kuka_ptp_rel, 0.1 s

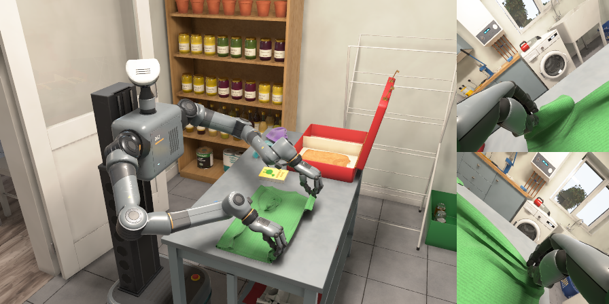R joints 39 53 -56 104 12 -59 71, 663 -167 837, 27 -1 -96, 96 -1 27, 0, tips 16 46 120, 24 57 124, 6 57 124, -13 53 121. L joints 48 49 -51 97 29 -63 58, 703 160 888, 18 -1 -98, -98 2 -18, 0, tips 17 -43 121, 24 -56 125, 6 -55 124, -13 -50 121. Torso joints 582. Base. Camera 972 -1215 1748, -38 81 -44, 91 42 -2

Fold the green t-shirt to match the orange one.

R: PTP_REL {A1 -1.29, A2 0.21, A3 0.13, A4 0.75, A5 -3.32, A6 0.56, A7 1.63}
L: PTP_REL {A1 -1.86, A2 1.48, A3 0.41, A4 3.39, A5 -2.70, A6 -0.09, A7 1.99}
